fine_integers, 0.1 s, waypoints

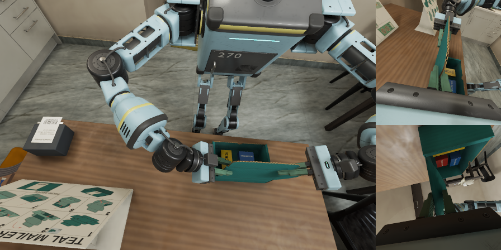R 557 -81 960, -1 86 -50, -100 0 1, 22. L 568 73 999, -1 -86 -50, -100 1 1, 3. Base. Camera 705 -225 1497, -48 2 -87, -3 100 4
55715,-8061,96018,-15882,15944,9253,2160,56832,7290,99875,15811,-15861,9026,255,0,0,0

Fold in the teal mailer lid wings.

56326,-6958,96023,-15851,15967,9225,116,56857,7117,99884,15937,-15768,8957,0,-2,-5,2
